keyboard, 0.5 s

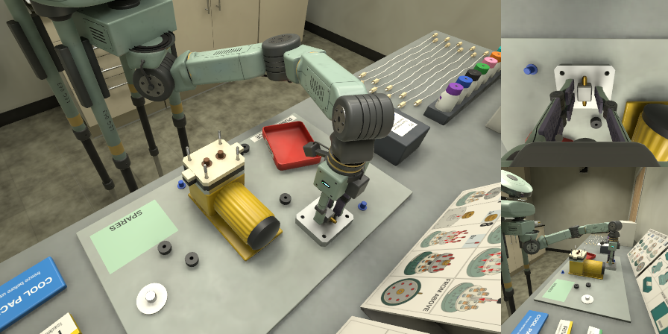R 172 522 356, 0 100 0, -76 0 -65, 35. Base. Camera 574, 1 74 67, 100 -2 0

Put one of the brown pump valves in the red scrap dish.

> a7 r41 w2 x14
